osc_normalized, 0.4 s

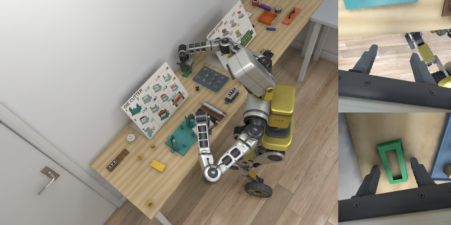R 578 -358 22, 0 0 -100, -98 18 0, 59. L 310 209 152, 0 0 -100, -67 -74 0, 64. Base. Camera 45 900 1576, 30 -47 -83, -94 -27 -18

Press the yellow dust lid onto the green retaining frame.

[0.000, 0.002, -0.025, 0.001, 0.007, 0.001, -0.08, 0.000, 0.000, 0.000, 0.000, 0.000, 0.000, -0.17, 0.000, 0.000, 0.000]
